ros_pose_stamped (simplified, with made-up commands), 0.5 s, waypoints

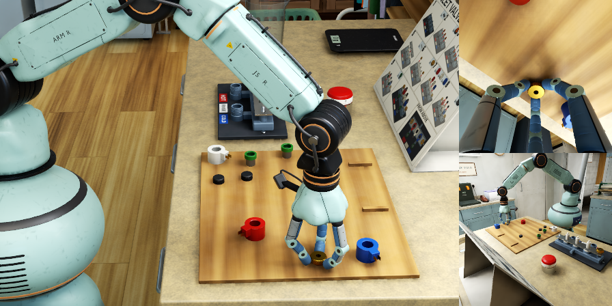R -241 -567 885, 0 0 -100, 24 -97 0, 26, tips 0 -19 147, 18 11 148, -20 11 147. Base. Camera -1285 -414 1697, 87 0 -50, -1 -100 -2
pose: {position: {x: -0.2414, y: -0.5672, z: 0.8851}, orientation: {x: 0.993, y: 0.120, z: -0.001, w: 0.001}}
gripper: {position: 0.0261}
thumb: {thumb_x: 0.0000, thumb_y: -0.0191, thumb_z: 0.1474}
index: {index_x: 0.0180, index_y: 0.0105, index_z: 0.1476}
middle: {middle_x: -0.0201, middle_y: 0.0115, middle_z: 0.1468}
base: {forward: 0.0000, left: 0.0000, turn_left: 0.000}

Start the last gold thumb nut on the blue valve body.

pose: {position: {x: -0.2415, y: -0.5674, z: 0.8994}, orientation: {x: 0.993, y: 0.119, z: -0.001, w: 0.001}}
gripper: {position: 0.0083}
thumb: {thumb_x: 0.0000, thumb_y: -0.0037, thumb_z: 0.1401}
index: {index_x: -0.0001, index_y: 0.0001, index_z: 0.1370}
middle: {middle_x: -0.0033, middle_y: 0.0019, middle_z: 0.1380}
